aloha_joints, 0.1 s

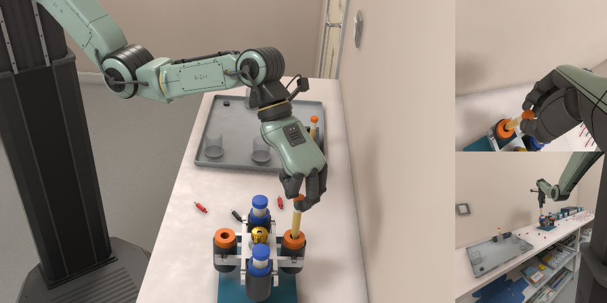R joints -25 43 70 -16 -80 25, 776 285 247, 0 -1 -100, 100 -3 0, 14, tips 20 38 148, 31 71 150, 8 70 149, -13 52 68. Torso joints 817. Base. Camera 1317 -233 883, -68 44 -58, 54 84 0
[-0.440, 0.748, 1.222, -0.282, -1.391, 0.431, 0.12, 0.020, 0.038, 0.148, 0.031, 0.071, 0.150, 0.008, 0.070, 0.149, -0.013, 0.052, 0.068, 0.817, 0.000, 0.000, 0.000]

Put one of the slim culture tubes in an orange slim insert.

[-0.440, 0.726, 1.169, -0.286, -1.319, 0.453, 0.00, 0.020, 0.045, 0.146, 0.030, 0.067, 0.148, 0.008, 0.066, 0.148, -0.013, 0.052, 0.067, 0.817, 0.000, 0.000, 0.000]
